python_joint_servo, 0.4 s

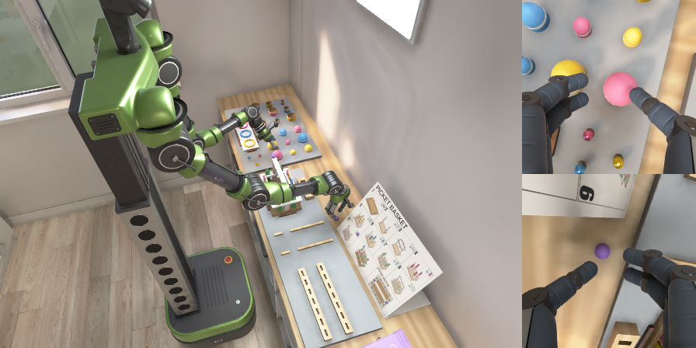R joints -9 29 48 9 -41 165, 674 -121 826, -5 -2 -100, -94 -32 6, 26, tips 0 -21 143, 12 23 145, -12 22 145. L joints 27 0 92 40 -82 57, 530 367 867, 45 18 -87, 16 -98 -12, 43, tips 0 31 145, 12 -30 146, -12 -29 146. Torso joints 732. Base. Camera 178 -983 2070, 13 69 -71, 96 -26 -7
right.servo_j([-0.151, 0.512, 0.837, 0.155, -0.717, 2.876])
right.gripper.move(0.026)
right.move_thumb(0.000, -0.021, 0.143)
right.move_index(0.012, 0.023, 0.145)
right.move_middle(-0.012, 0.022, 0.145)
left.servo_j([0.477, -0.007, 1.611, 0.703, -1.423, 1.002])
left.gripper.move(0.043)
left.move_thumb(0.000, 0.031, 0.145)
left.move_index(0.012, -0.030, 0.146)
left.move_middle(-0.012, -0.029, 0.146)
torso.move(0.732)
base.move(0.000, 0.000, 0.000)

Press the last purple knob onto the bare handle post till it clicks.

right.servo_j([-0.155, 0.527, 0.802, 0.161, -0.665, 2.886])
right.gripper.move(0.038)
right.move_thumb(0.000, -0.028, 0.145)
right.move_index(0.012, 0.027, 0.146)
right.move_middle(-0.012, 0.026, 0.147)
left.gripper.move(0.044)
